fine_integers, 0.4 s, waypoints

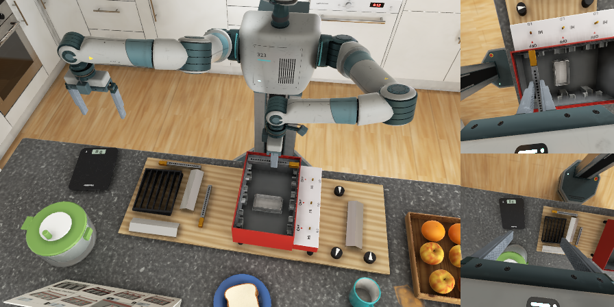R 517 -547 1315, 0 0 -100, 0 100 0, 128. L 500 36 1122, 0 1 -100, 100 1 0, 15. Base. Camera 1288 76 2193, -59 -15 -79, -18 98 -5
51725,-54744,131460,7,-31397,-23,12800,50030,3577,112158,-22122,-22246,-73,1495,0,0,0

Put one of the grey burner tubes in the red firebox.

51716,-54636,131497,7,-31406,-12,12800,50131,3158,108081,-21594,-21433,1315,30,-12,-3,-1
